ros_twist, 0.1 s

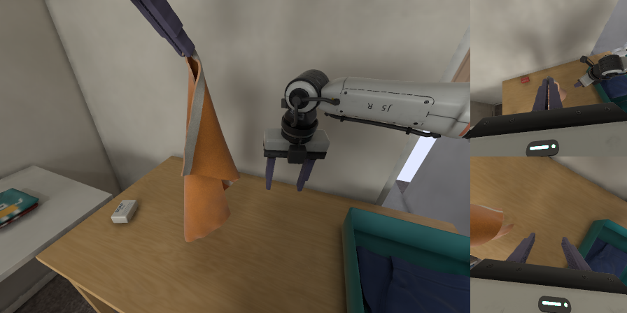R 568 -81 1028, 20 0 -98, 2 -100 0, 71. L 552 142 1348, 63 -31 -71, -44 -90 0, 4. Base. Head 6 31. Camera 159 9 1360, 85 9 -52, 10 -99 0

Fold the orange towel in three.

right_twist: {linear: {x: 0.000, y: 0.000, z: 0.000}, angular: {x: 0.00, y: 0.00, z: 0.00}}
right_gripper: {position: 0.071}
left_twist: {linear: {x: 0.025, y: 0.021, z: -0.011}, angular: {x: 0.00, y: 0.01, z: 0.51}}
left_gripper: {position: 0.004}
cmd_vel: {linear: {x: 0.000, y: 0.000}, angular: {z: 0.00}}
head: {pan: 0.00, tilt: 0.00}
